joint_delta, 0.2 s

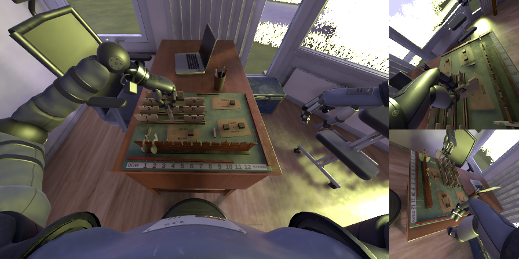R joints 77 101 -63 121 117 -68 -29, 383 -368 251, 0 1 -100, 65 76 0, 20, tips 15 29 125, 24 64 125, 6 64 125, -10 40 66, -21 39 60. L joints 69 45 -57 110 87 -75 -9, 501 105 205, 1 0 -100, -37 93 0, 0, tips 15 -39 124, 24 -54 125, 7 -54 125, -10 -43 56, -22 -42 51. Torso joints 606. Base. Head 0 54. Camera 133 0 568, 58 0 -82, 0 -100 0

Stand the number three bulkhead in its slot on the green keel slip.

R500500500500500500500499t500500500i500500500m500500500r500500500l500500500 L473543526546597475373499t502489496i498505498m499506498r500500500l500500500 B500500500
